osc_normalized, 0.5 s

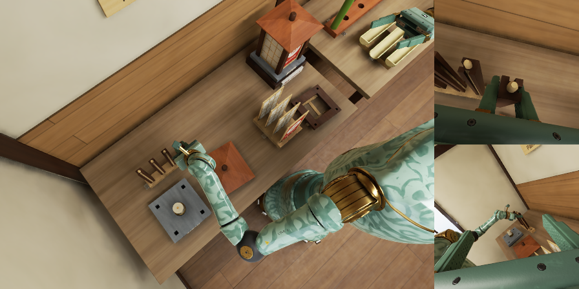R 394 -124 567, 15 99 -7, 92 -17 -36, 110. L 458 571 224, 69 17 -70, 24 -97 0, 24. Base. Camera 132 575 1215, 26 -13 -96, -44 -90 1

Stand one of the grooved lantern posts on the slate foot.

[0.000, 0.000, 0.000, 0.000, 0.000, 0.000, -1.00, -0.709, -0.123, 0.039, 0.000, 0.000, -0.012, 0.99, 0.000, 0.000, 0.000]
